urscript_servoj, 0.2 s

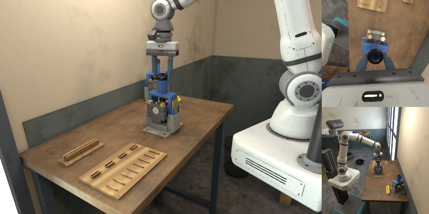R joints -39 12 107 2 60 -89, 419 296 222, 0 3 -100, 80 60 2, 45. Torso joints 485. Base. Camera -253 770 407, 77 -53 -36, -57 -82 -2
servoj([-0.6770, 0.2072, 1.8631, 0.0311, 1.0535, -1.5519])
rq_move(152)
set_torso([0.485])
set_base([0.000, 0.000, 0.0000])

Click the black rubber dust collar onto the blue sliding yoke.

servoj([-0.6658, 0.2215, 1.8760, 0.0634, 1.0305, -1.5799])
rq_move(174)
set_base([0.000, 0.000, 0.0002])
